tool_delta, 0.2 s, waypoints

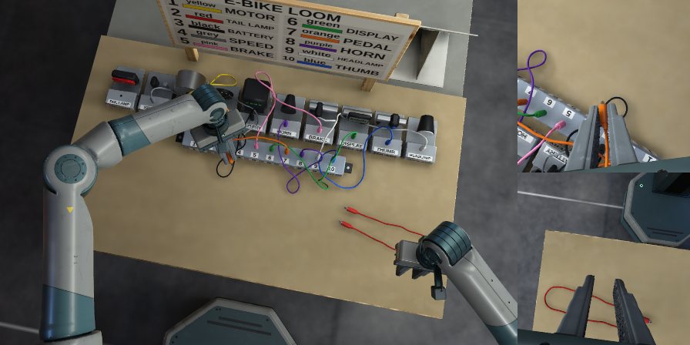R 347 1275 43, -4 98 -17, -98 0 19, 28. L -94 1360 351, 12 96 -23, -90 1 -44, 12. Base. Camera 2308, -1 98 22, 100 1 0

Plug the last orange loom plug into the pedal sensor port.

R501501500500499500500 L464491480497466523488 B500501500
